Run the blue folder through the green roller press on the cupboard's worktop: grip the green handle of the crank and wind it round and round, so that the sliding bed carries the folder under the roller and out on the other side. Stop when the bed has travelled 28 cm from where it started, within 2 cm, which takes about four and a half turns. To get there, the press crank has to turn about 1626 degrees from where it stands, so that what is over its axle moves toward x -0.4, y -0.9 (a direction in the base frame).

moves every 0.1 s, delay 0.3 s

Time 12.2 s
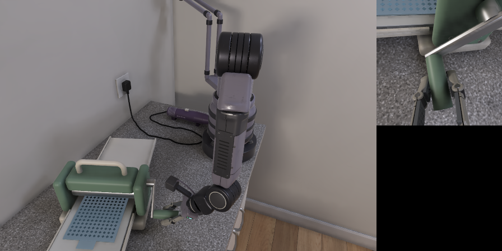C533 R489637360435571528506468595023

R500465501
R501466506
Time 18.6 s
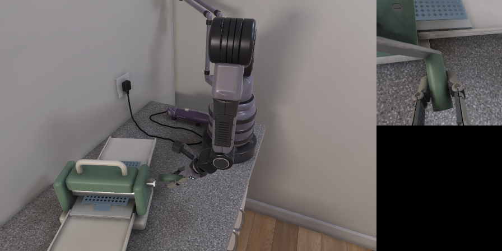C533 R491637391435571528506468595022

R497505460
R498500462
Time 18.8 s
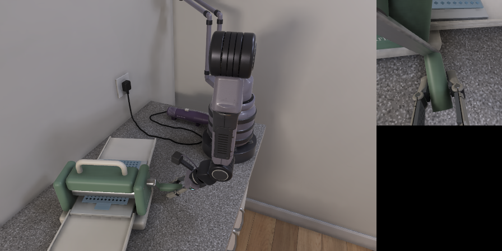C533 R491641387435571528506468594022

R498492466
R498485469
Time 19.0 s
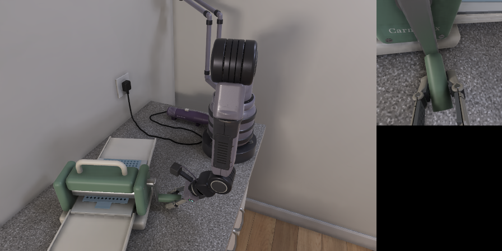C533 R490644378435571528506468594022

R498477473
R499471476
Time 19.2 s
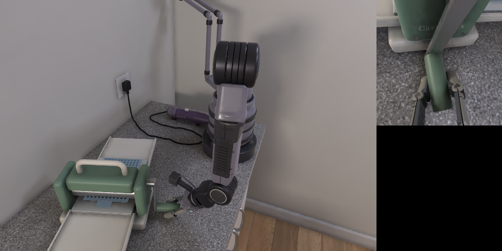C533 R490644370435571528506468595022

R499466480
R499464485
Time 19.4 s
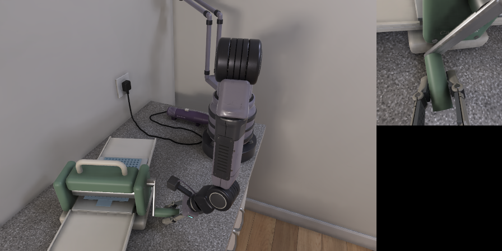C533 R489641364435571528506468595022

R500463492
R500463497
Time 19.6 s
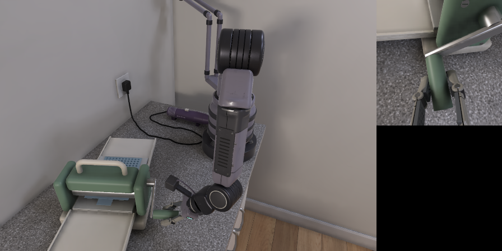C533 R489636360435571528505468595022

R500465502
R500466506
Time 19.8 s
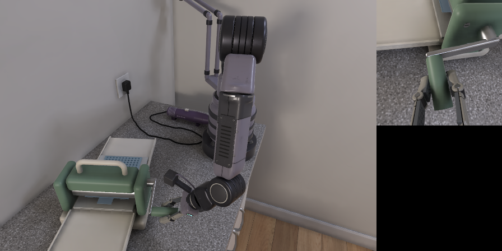C533 R489627356435571528505468595023

R501468511
R501470516
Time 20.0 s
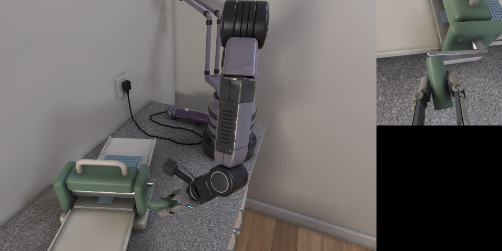C533 R489619356435571528506468595023

R502474523
R502478530
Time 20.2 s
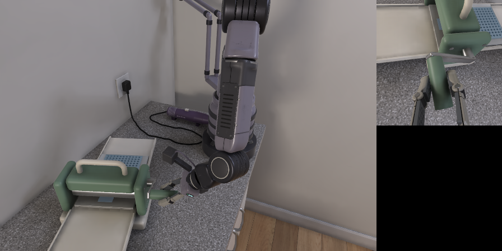C533 R489614357436571528506468594023

R503485536
R503493539
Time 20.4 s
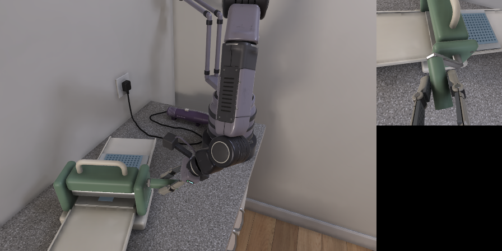C533 R489608361436571528506468595023

R502502537
R502510535
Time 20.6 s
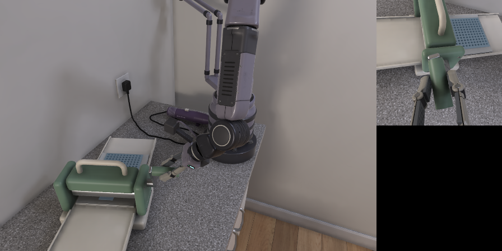C533 R490603366435571527505469595023

R502518531
R502525528
